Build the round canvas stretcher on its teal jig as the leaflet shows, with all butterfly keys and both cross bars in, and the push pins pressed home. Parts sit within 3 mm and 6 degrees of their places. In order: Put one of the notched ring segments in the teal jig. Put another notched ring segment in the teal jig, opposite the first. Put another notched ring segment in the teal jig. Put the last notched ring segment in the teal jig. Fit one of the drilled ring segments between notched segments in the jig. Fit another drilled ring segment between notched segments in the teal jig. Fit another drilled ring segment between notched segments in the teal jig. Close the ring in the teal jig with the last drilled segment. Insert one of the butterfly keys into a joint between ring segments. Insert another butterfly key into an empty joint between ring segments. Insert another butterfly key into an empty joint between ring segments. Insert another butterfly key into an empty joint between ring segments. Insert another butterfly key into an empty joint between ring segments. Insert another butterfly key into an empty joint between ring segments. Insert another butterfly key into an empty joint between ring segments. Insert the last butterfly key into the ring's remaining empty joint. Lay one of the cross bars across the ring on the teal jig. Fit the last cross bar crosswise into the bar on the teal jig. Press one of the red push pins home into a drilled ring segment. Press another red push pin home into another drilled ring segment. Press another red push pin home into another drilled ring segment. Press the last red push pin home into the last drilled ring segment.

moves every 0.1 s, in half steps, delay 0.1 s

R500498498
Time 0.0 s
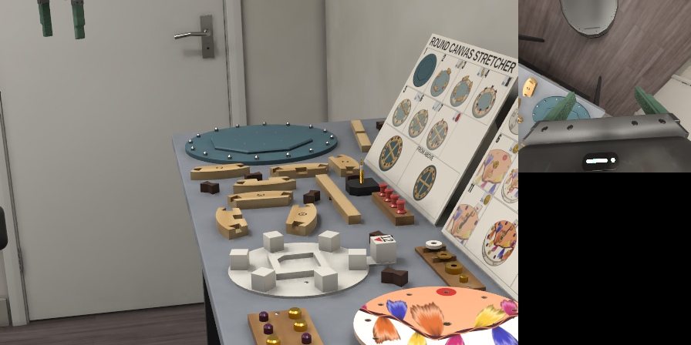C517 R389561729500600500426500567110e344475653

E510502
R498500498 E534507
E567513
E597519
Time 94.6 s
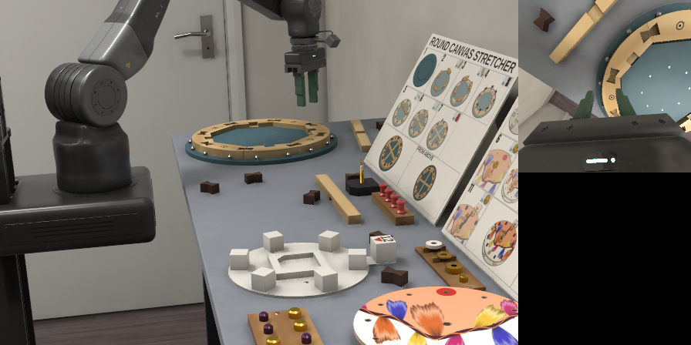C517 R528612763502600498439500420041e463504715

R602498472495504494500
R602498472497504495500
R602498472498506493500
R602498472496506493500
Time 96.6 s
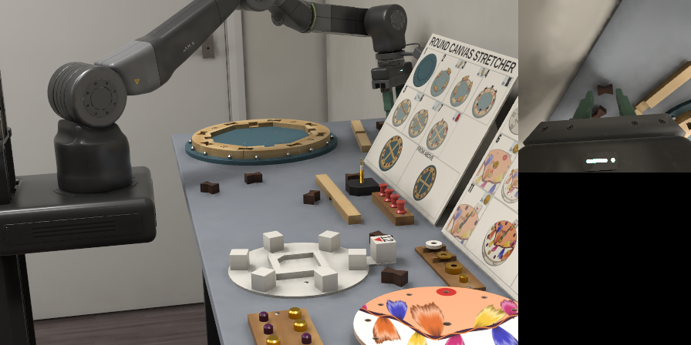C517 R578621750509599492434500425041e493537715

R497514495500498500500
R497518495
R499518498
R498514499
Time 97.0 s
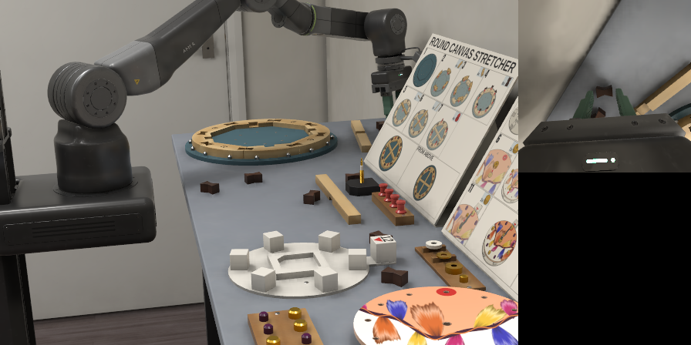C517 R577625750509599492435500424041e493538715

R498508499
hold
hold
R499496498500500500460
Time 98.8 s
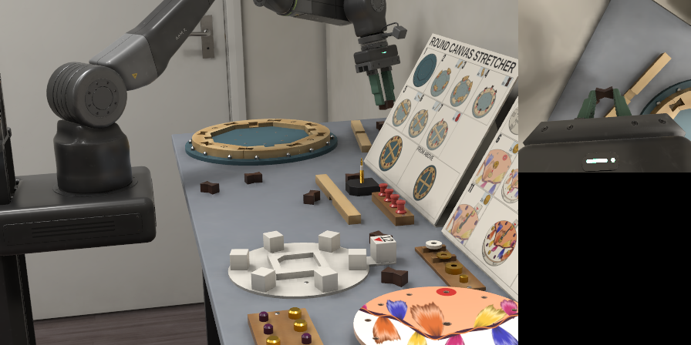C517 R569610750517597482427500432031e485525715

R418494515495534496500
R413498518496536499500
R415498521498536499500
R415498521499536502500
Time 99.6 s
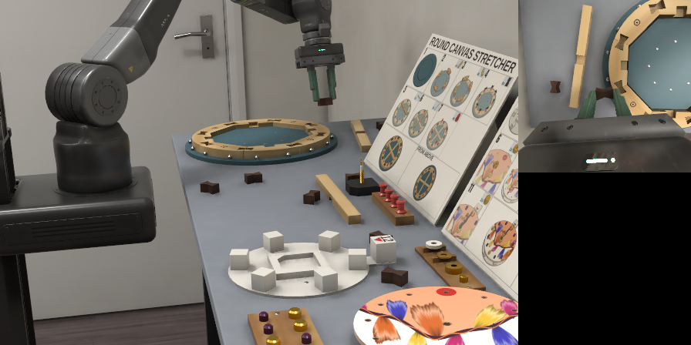C517 R533609759507596473402501479031e467513721

R421498527508532502500
R423498527508532502500
R426498526508534500500
R428500525508532500500
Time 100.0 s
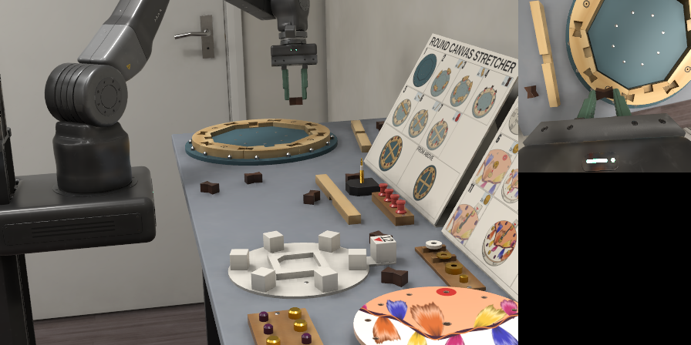C517 R516609766499597477400500504031e460508722

R433500522508528500500
R453508519509520498500
R473520513507512498500
R489530507506506500500
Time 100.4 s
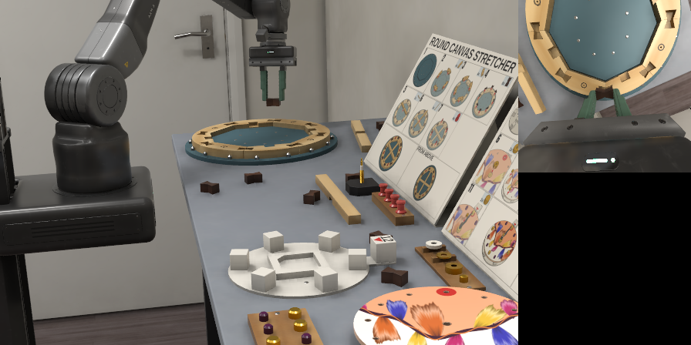C517 R504612771497599484403501524031e453505722

R501532502508500500500
R506524500507498498500
R504514499
R501506498502498499500
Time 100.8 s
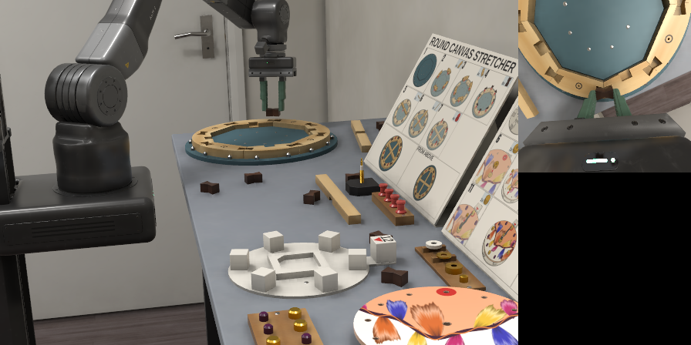C517 R504617772497599488403500524031e454506723

hold
hold
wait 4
R500504500
R500508500
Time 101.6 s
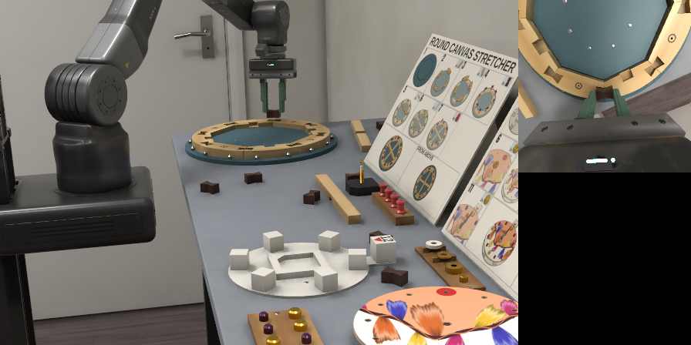C517 R504618772497599488403500523031e454506723

R499508498
R499508498
R499508498
R499508498
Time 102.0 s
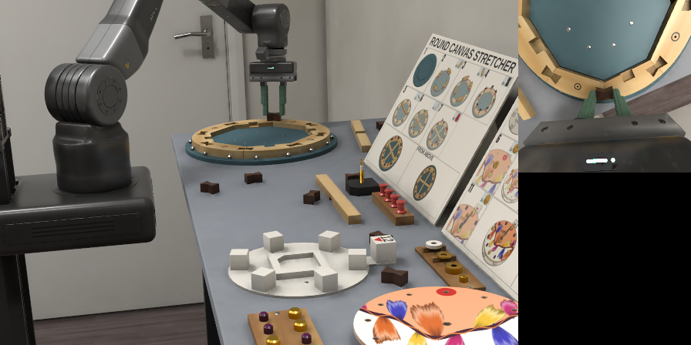C517 R505620772497599488403500523031e455508724

R499508498
R499506498
R499502498
hold
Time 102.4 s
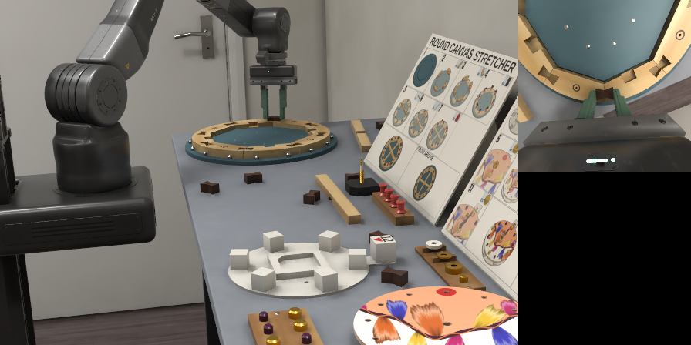C517 R505622772497599488403500523031e455508724

hold
R499500498500502500510
R499500498500502500508
R498500499500500500500
hold
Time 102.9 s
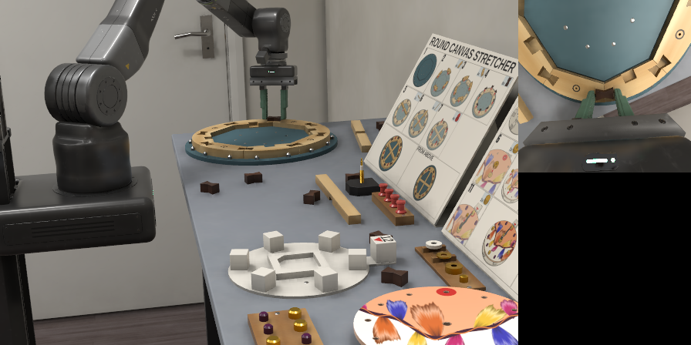C517 R505622772497599488403500524041e455509725

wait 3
R499498498
hold
hold
R499482498
R501464498
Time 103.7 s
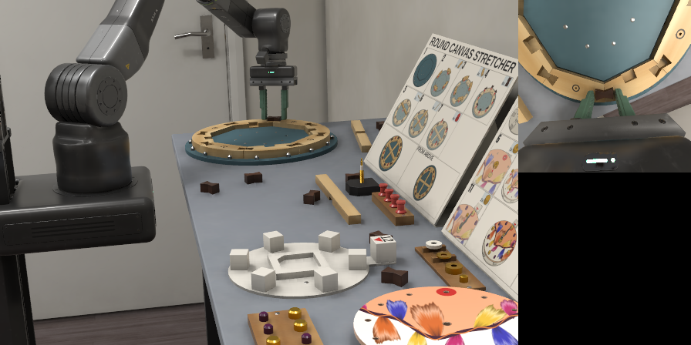C517 R505622772497599488403500524039e455508724

R507452496500504500500
R518450495502512501503
R544468492502526499500
R572488490502540499500
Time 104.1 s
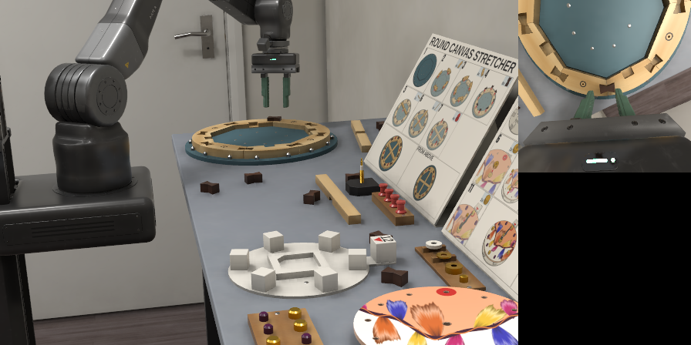C517 R507613772497599489404500528039e455505721

R594498486505552497500
R603500484506558495500
R605498483506560495500
R607498484506560495500
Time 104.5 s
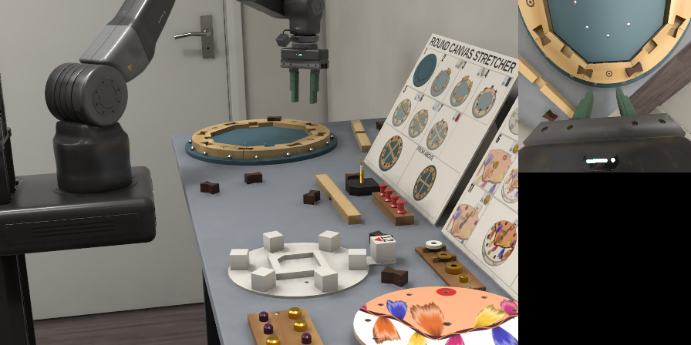C517 R529612769495600494424500566042e469513720

R607498484504560495500
R607498484504560495500
R605498485504558495500
R599500483502554494500
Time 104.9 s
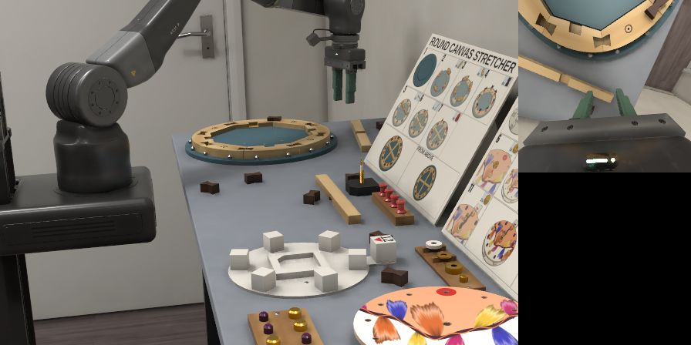C517 R551612766496600498457500590042e479522719

R577510485500544494500
R553520491501530496500
R526532495501516496500
R509540497501506498500
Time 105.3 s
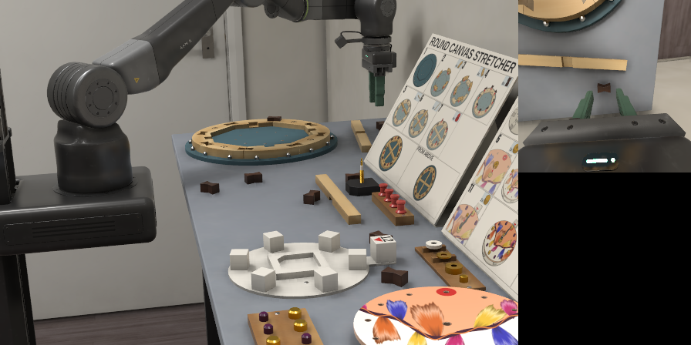C517 R569615764499600500491500600042e490538719

R501530498
R499516498
R497506497
hold
